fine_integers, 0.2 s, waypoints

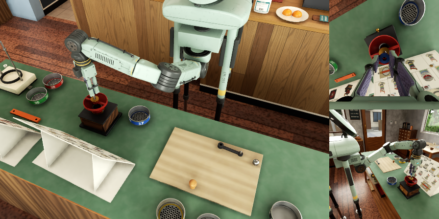R 576 -388 1018, 0 0 -100, 46 89 0, 26. Base. Camera 1274 217 1812, -63 -24 -74, -33 94 -2
57621,-38813,101802,7400,30492,-23,2552,0,0,0

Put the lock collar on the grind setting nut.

57629,-38811,101304,7395,30494,-21,1430,-16,5,0
